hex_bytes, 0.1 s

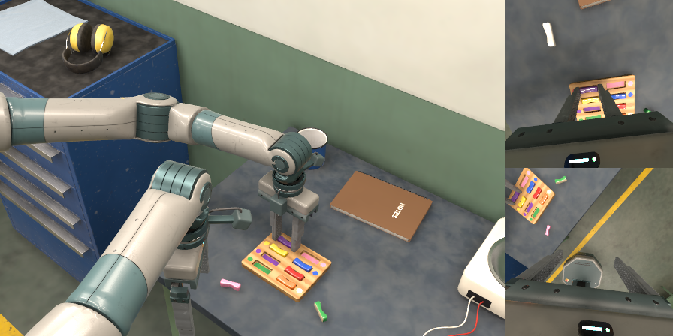R -106 818 576, 0 100 0, -10 0 -99, 128. L 67 1013 875, 0 100 0, 77 0 -64, 44. Camera 1889, -1 67 74, 100 1 0

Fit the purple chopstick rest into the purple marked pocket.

8008008008008008000008037FF809800800800B3D
